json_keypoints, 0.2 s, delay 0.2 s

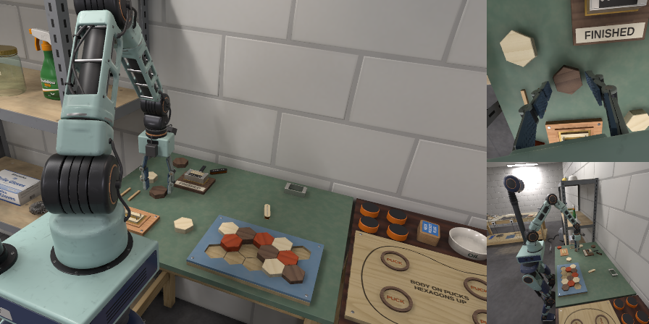R 466 134 25, -1 0 -100, 19 -98 0, 70. Base. Camera -383 -426 657, 84 27 -47, 35 -93 8
{"arm": {"points": [466.5, 133.9, 145.0, 457.2, 177.8, 25.0, 474.0, 89.7, 25.0]}, "base": [0.0, 0.0, 0.000]}

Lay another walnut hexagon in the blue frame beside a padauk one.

{"arm": {"points": [466.5, 133.9, 141.0, 457.8, 174.5, 21.0, 473.4, 93.0, 21.0]}, "base": [-0.1, -0.2, 0.000]}
